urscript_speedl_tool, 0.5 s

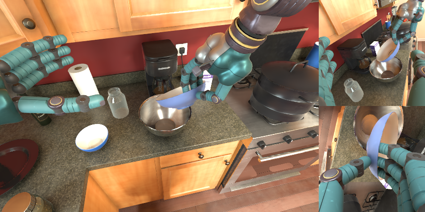R 129 354 466, -26 90 36, -51 -44 73, 3, tips 0 -17 229, 37 21 235, 0 15 232, -37 21 235. L -248 209 379, 78 7 62, 59 26 -76, 202, tips 0 120 232, 37 -117 234, 0 -117 234, -37 -117 234. Camera 644, -4 67 74, 100 5 0

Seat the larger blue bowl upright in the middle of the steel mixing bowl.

speedl(in_tool([0.116, 0.039, 0.044, 0.04, -0.03, 0.05]), a=5) # right
rq_move(255) # right
set_thumb([0.000, -0.003, 0.002]) # right
set_index([0.000, -0.002, -0.002]) # right
set_middle([0.000, 0.000, 0.000]) # right
set_ring([0.000, 0.000, 0.000]) # right
speedl(in_tool([0.000, 0.000, 0.000, 0.00, 0.00, 0.00]), a=5) # left
rq_move(0) # left
set_thumb([0.000, 0.000, 0.000]) # left
set_index([0.000, 0.000, 0.000]) # left
set_middle([0.000, 0.000, 0.000]) # left
set_ring([0.000, 0.000, 0.000]) # left
